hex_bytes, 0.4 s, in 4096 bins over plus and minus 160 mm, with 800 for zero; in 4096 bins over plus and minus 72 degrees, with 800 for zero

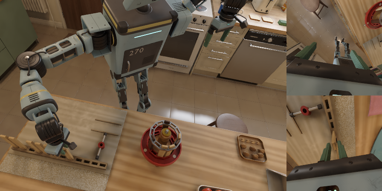R -297 820 290, 0 100 0, -18 0 -98, 22. L 409 492 750, 0 100 0, -87 0 -50, 110. Base. Camera 986, 7 79 61, 100 -9 0

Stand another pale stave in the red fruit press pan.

8017FF7E3800800800FFF800800800800800800000800800800
